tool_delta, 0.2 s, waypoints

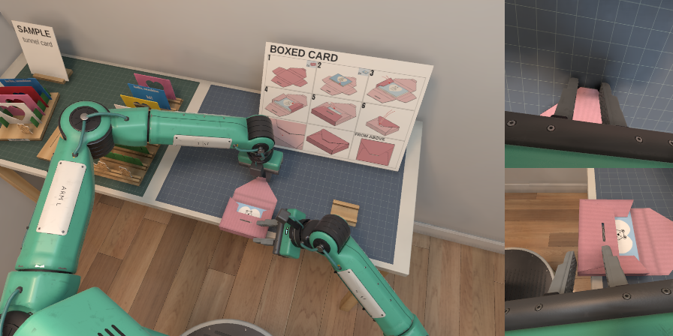R -33 885 328, -75 60 27, 21 -17 96, 34. L -27 902 504, 0 100 1, 95 0 -31, 29. Base. Camera 914, -5 86 51, 100 6 0

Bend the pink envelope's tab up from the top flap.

R498500501501499501499 L498499496501550499492 B500500500
